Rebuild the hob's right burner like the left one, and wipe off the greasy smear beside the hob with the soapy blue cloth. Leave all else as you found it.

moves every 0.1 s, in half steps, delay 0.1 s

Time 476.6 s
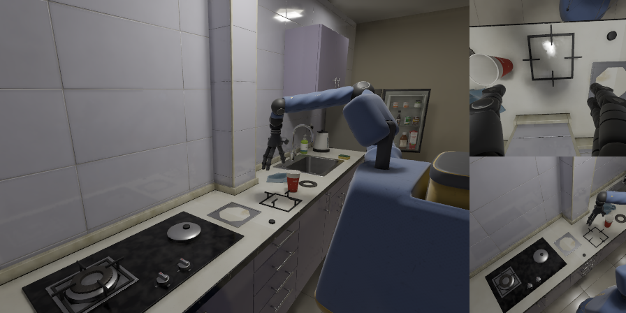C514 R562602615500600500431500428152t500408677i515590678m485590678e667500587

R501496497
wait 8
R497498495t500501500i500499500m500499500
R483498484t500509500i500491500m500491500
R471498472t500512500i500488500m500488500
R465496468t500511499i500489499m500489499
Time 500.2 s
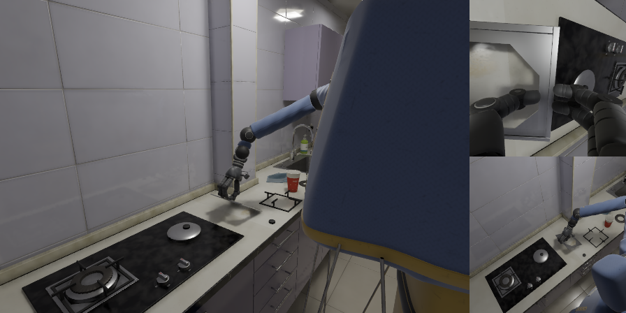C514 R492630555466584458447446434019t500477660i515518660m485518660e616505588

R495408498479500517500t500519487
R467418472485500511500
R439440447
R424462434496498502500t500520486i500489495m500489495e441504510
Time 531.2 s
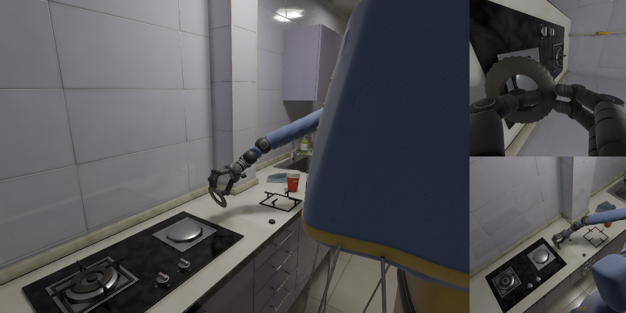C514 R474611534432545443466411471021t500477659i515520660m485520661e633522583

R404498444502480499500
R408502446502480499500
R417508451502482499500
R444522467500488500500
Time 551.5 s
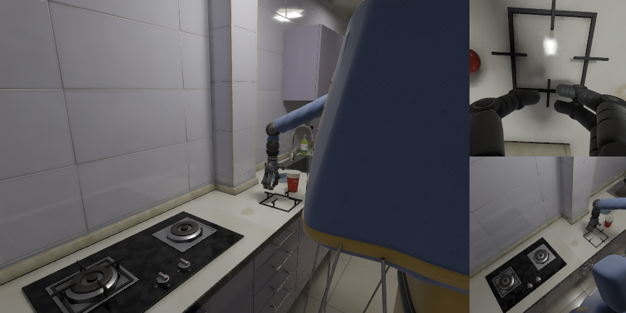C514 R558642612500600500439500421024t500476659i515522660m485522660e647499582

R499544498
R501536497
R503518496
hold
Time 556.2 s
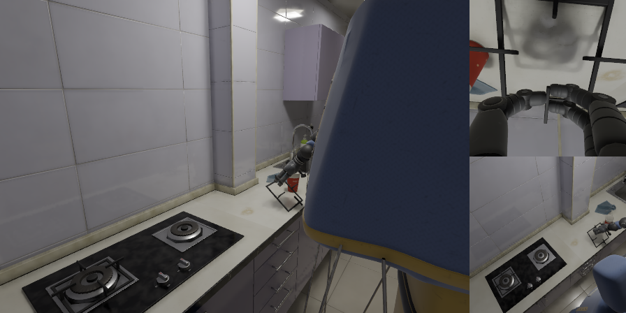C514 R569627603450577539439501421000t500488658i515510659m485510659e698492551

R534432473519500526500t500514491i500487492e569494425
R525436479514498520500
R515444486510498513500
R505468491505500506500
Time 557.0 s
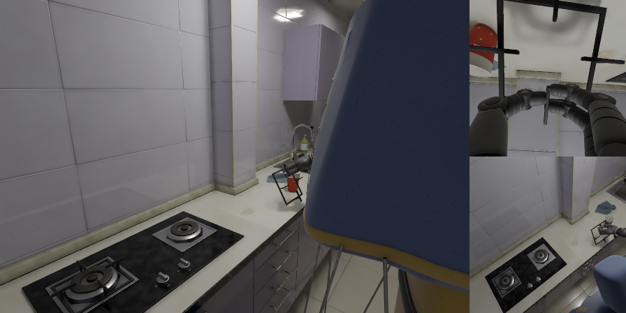C514 R576611598436558550439501421000t500488658i515511660m485510659e714490533

hold
R498496496
hold
Ri500486491m500488495
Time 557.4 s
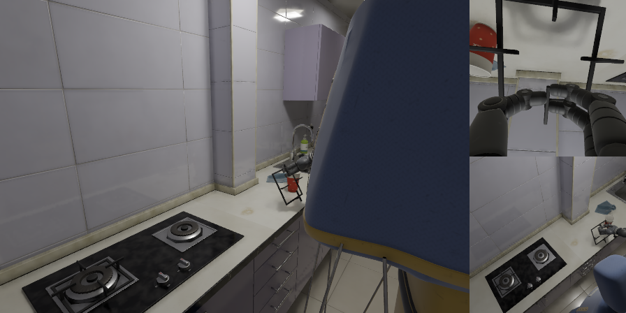C514 R576611598436558550439501421000t500488658i515511660m485510659e714490534

hold
hold
R479488483500492500500
R455478471500484500500
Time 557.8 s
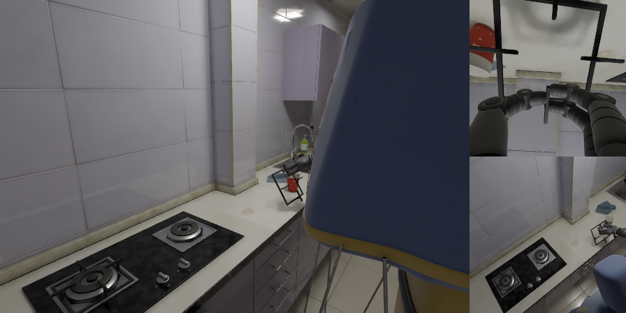C514 R576611598436558550439501421000t500488658i515511660m485510660e714491534

R434472458499478498500e485498520
R423474450499472498500e479504526
R415480447499470498500e470502539
R412486446500470500500e459504548
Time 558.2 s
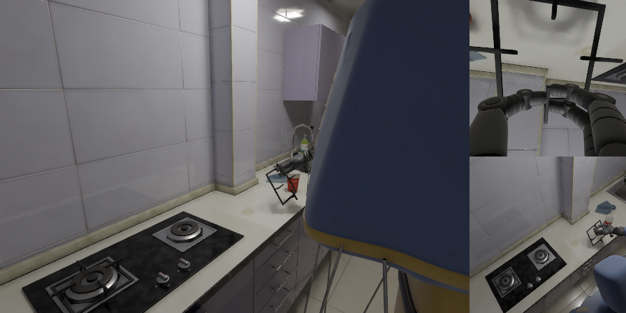C514 R563607590429558539452501412000t500488658i515510660m485510660e711490538

R412492445498468501500
R414494446497468499500
R412492446499468498500e446510554
R412494445500468500500e441516553
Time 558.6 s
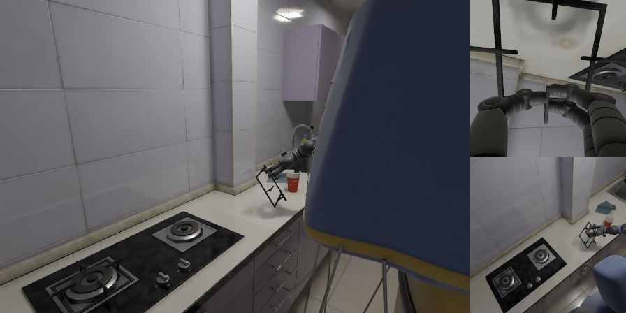C514 R544606578422558522473500404000t500488658i515510660m485510660e700491549

R412492445500468500500e435516555
R414492446500470500500e430516553
R414492446499470498500e426516553
R412492446499468498500
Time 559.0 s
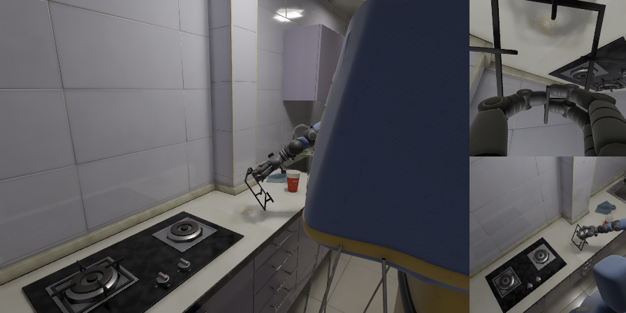C514 R525605567419558503497500400000t500488658i515510660m485510660e686495561

R412492446500468500500
R413492444500470500500
R412492445500470500500
R412492445500468500500
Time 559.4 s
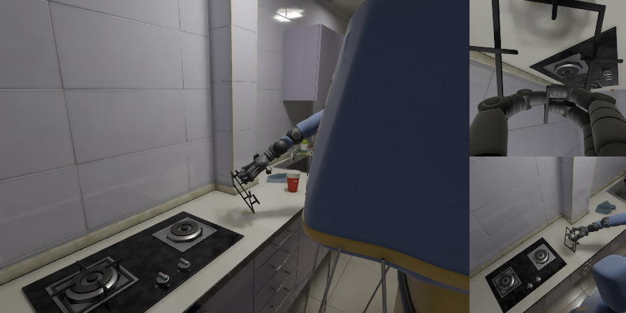C514 R505605555420558484520500402000t500488658i515510660m485510660e668498573

R412492446502468499500
R414492446502470499500
R412494446500470500500e382506536
R412498445499470498500
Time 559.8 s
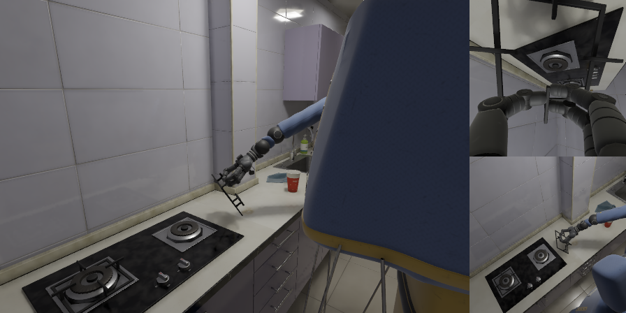C514 R486604543426558466542500409000t500488658i515510660m485510660e645501582

R410500445502470499500
R413506444502470499500
R413504444500470500500t500514492m500488493e369504514
R414504446500470500500
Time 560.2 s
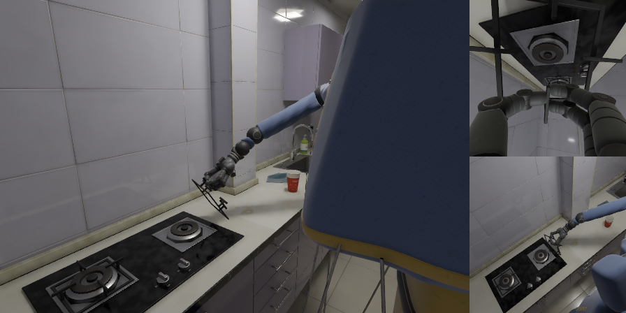C514 R467606531436558450562500421000t500488658i515510660m485510660e618502588

R419508450502472499500
R429514454502476499500
R455522471502486499500
R485530487502494499500
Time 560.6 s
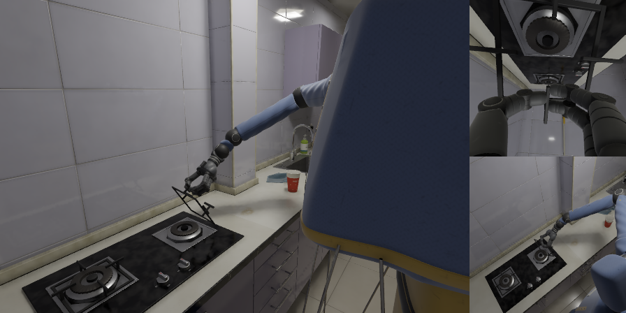C514 R449609520448558437577499436000t500488658i515510660m485510660e590503588

R503520496
hold
R502494499
hold
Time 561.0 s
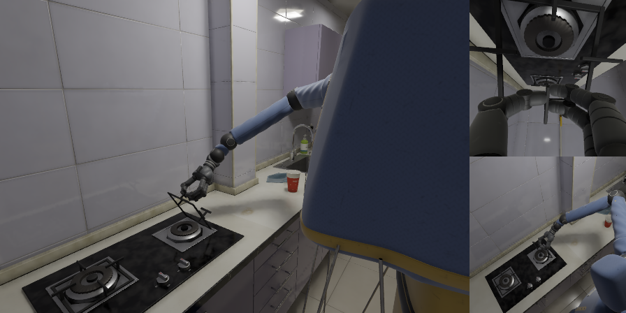C514 R447614519450558436579499439000t500488658i515510660m485510659e586506588

R499498498502500499500
R502506499505494496500e481492498
R504514500506490490500
R500518496508492489500
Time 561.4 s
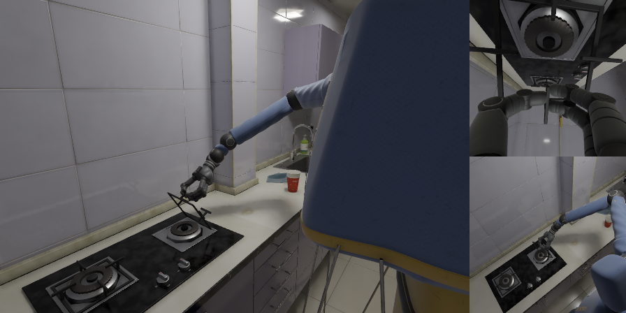C514 R447615519452559436580499440000t500488658i515510660m485510659e584505588

R497520488511496490500
R492516484515498489500
R488514479516500488500
R482522471519500484500e431486486
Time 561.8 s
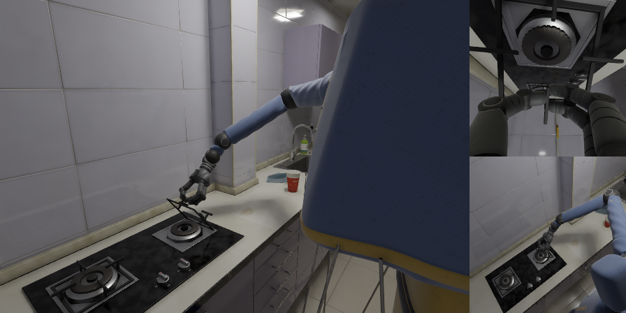C514 R446620518459567438582497443000t500488658i515510660m485510659e576503587

R477530466524500480500e410478479
R477534466527500478500e403480473
R478538468529500477500
R482540471529500477500
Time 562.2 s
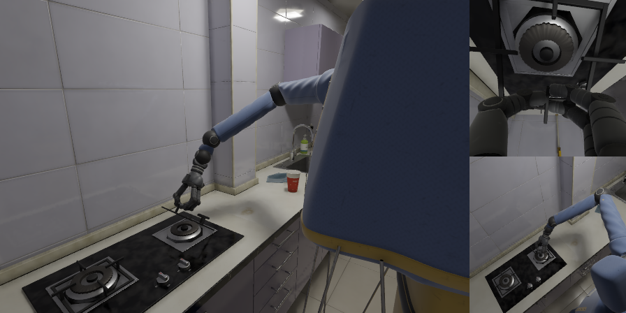C514 R441626511469581450582496442000t500488658i515510659m485510659e559499582

R483542475529500477500
R488542479529502477500e388486447
R489544481529502477500
R490544483527500478500
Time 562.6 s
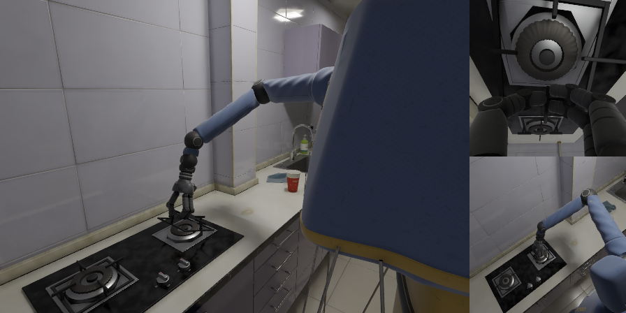C514 R437635506483593468581494441000t500488658i515510659m485510660e536495573

R493542486525500479500
R497534488523500483500
R498528492520500486500
R499522494516500488500
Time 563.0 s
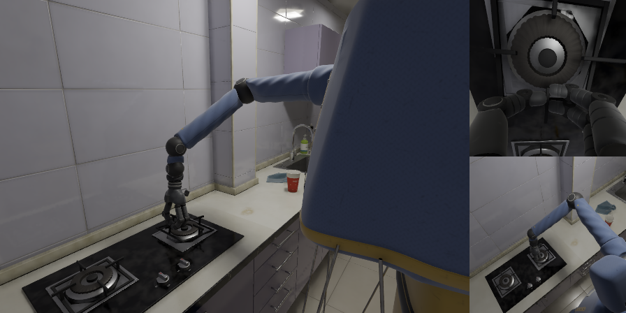C514 R434644503497599485580493440000t500488658i515510659m485510660e515495559

R500518496514500491500e454508460
R501510497e474506477
Re489502492
R504496500
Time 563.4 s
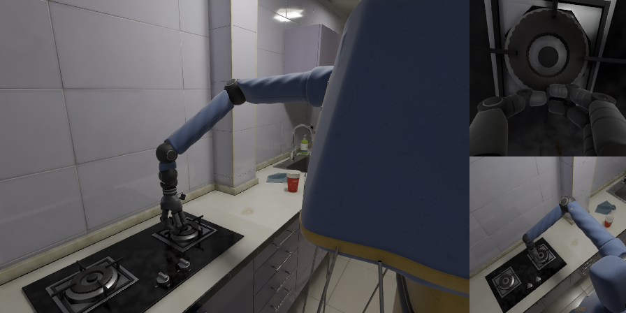C514 R434648502504600494579494440000t500488658i515510659m485510660e506496551

R506498499499500498500
R504498498
R504498498500500500500
R504498498
